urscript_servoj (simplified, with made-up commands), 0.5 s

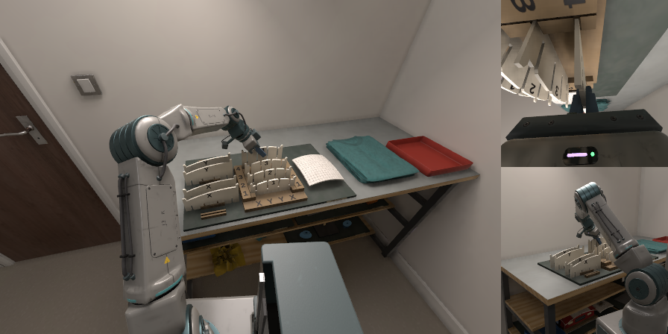R joints 73 42 -42 79 -10 50 72, -163 -607 117, -61 -12 -78, 19 -98 0, 5. Torso joints 430. Base. Head -93 39. Camera -80 64 592, -3 -77 -63, -100 5 0
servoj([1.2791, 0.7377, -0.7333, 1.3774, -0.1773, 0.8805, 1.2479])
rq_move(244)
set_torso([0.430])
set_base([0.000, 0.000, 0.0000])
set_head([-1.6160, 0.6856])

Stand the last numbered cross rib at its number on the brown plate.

servoj([1.2770, 0.7661, -0.7318, 1.4067, -0.1709, 0.8332, 1.2678])
rq_move(255)
set_base([0.000, 0.000, -0.0004])
